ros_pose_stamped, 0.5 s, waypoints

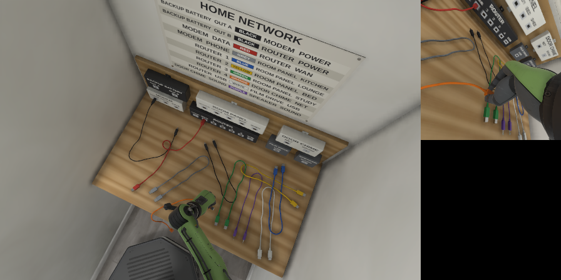R 299 -417 878, -23 -12 -97, 63 -78 -5, 3, tips 14 34 125, 16 59 125, 7 45 63, -10 44 55. Base. Camera 189 -407 2063, 30 -8 -95, -28 -96 -1
pose: {position: {x: 0.2985, y: -0.4171, z: 0.8780}, orientation: {x: 0.933, y: 0.334, z: -0.130, w: 0.018}}
gripper: {position: 0.0034}
thumb: {thumb_x: 0.0142, thumb_y: 0.0336, thumb_z: 0.1248}
index: {index_x: 0.0157, index_y: 0.0592, index_z: 0.1251}
middle: {middle_x: 0.0067, middle_y: 0.0448, middle_z: 0.0625}
ring: {ring_x: -0.0099, ring_y: 0.0436, ring_z: 0.0554}
base: {forward: 0.0000, left: 0.0000, turn_left: 0.000}

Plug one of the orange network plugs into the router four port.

pose: {position: {x: 0.3014, y: -0.3976, z: 0.8701}, orientation: {x: 0.790, y: 0.605, z: -0.070, w: 0.065}}
gripper: {position: 0.0000}
thumb: {thumb_x: 0.0163, thumb_y: 0.0578, thumb_z: 0.1146}
index: {index_x: 0.0196, index_y: 0.0362, index_z: 0.1152}
middle: {middle_x: 0.0066, middle_y: 0.0446, middle_z: 0.0631}
ring: {ring_x: -0.0099, ring_y: 0.0437, ring_z: 0.0554}
base: {forward: 0.0000, left: 0.0000, turn_left: -0.001}
